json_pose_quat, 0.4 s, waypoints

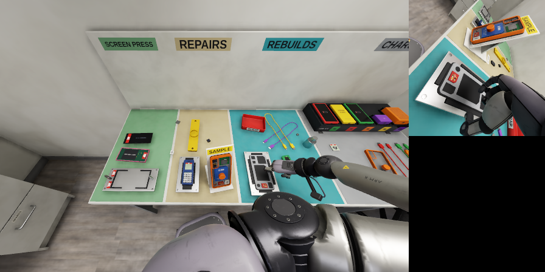R 199 -380 57, 5 -14 -99, 69 72 -7, 28, tips 12 11 91, 13 67 91, 5 37 61, -8 34 55. Base. Head -21 55. Camera 116 -28 627, 54 -20 -82, -35 -94 0
{"arm": {"position": [0.199, -0.380, 0.057], "rotation": [0.048, 0.372, 0.925, -0.058], "gripper": 0.028, "thumb": [0.012, 0.011, 0.091], "index": [0.013, 0.067, 0.091], "middle": [0.005, 0.037, 0.061], "ring": [-0.008, 0.034, 0.055]}, "base": [0.000, 0.000, 0.000], "head": [-0.362, 0.958]}

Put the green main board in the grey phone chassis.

{"arm": {"position": [0.224, -0.451, 0.059], "rotation": [0.086, 0.629, 0.771, -0.045], "index": [0.014, 0.068, 0.091], "middle": [0.005, 0.036, 0.062], "ring": [-0.008, 0.034, 0.054]}}
